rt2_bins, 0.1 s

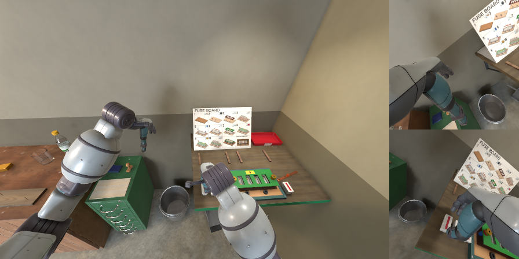R 497 -22 73, -2 -1 -100, 100 7 -2, 48, tips 22 24 153, 33 93 155, 9 93 155. L 649 299 212, 0 0 -100, -100 0 0, 119, tips 21 13 152, 30 -130 154, 6 -130 154. Base. Camera 139 8 684, 79 6 -61, 8 -100 0

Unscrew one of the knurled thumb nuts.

0 132 117 134 128 127 114 181 128 129 128 128 130 128 128 130 128 128 128 128 128 128 128 0 128 128 128 128 128 128 128 128 128 128 128 128
